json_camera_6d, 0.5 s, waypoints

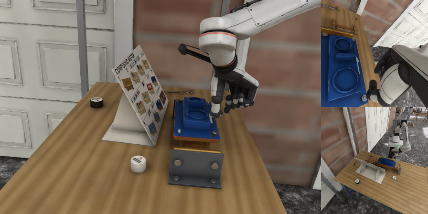R 196 26 867, -6 92 40, 68 -26 69, 12, tips 24 43 154, 25 90 157, 9 62 105, -14 57 93, -31 55 85. Base. Camera 516, 6 -91 -40
{"arm": {"position": [0.196, 0.026, 0.867], "rotation": [-0.731, -0.311, 0.607, 0.679, -0.256, 0.688], "gripper": 0.012, "thumb": [0.024, 0.043, 0.154], "index": [0.025, 0.090, 0.157], "middle": [0.009, 0.062, 0.105], "ring": [-0.014, 0.057, 0.093], "little": [-0.031, 0.055, 0.085]}, "base": [0.000, 0.000, 0.000]}

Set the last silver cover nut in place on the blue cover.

{"arm": {"position": [0.242, -0.050, 1.040], "rotation": [-0.635, -0.342, 0.693, 0.770, -0.218, 0.599], "gripper": 0.012, "thumb": [0.024, 0.042, 0.155], "index": [0.024, 0.090, 0.157], "middle": [0.009, 0.062, 0.106], "ring": [-0.014, 0.058, 0.093], "little": [-0.030, 0.055, 0.085]}, "base": [0.000, 0.000, 0.000]}
